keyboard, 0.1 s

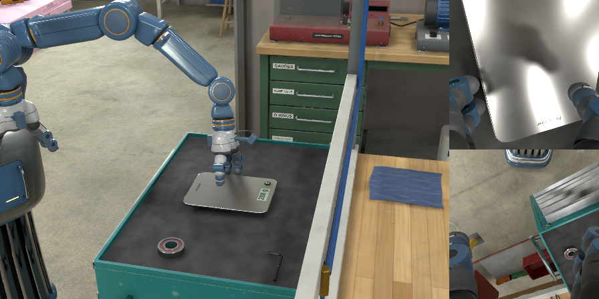R -446 570 1125, 0 100 0, 70 0 71, 115, tips 0 -72 116, 15 70 117, -15 70 117. L -16 785 1403, 3 96 -27, -27 -25 -93, 94, tips 0 60 116, 15 -57 117, -15 -57 117. Camera 833, -1 46 89, 100 3 0

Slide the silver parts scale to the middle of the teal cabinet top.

L> index 0 -2 0 middle 0 -3 0
